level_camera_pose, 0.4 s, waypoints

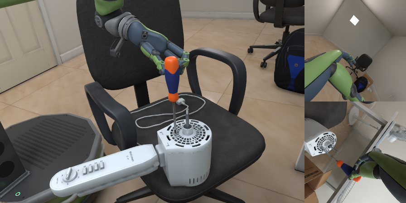R -2 213 508, 15 14 -98, 94 27 19, 21, tips 26 48 146, 23 86 145, 6 82 146. L -294 -27 1282, 96 27 -11, -15 12 -98, 118, tips 15 27 141, 23 -110 144, 6 -110 144. Camera 987, -5 52 86, 100 10 0
R500553377515514402594527519021t500500500i500500500m500500500 L426493570596527489485512402118t500500500i500500500m500500500

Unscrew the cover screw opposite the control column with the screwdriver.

R499554376535515408588528538006t501540485i500477497m501484496
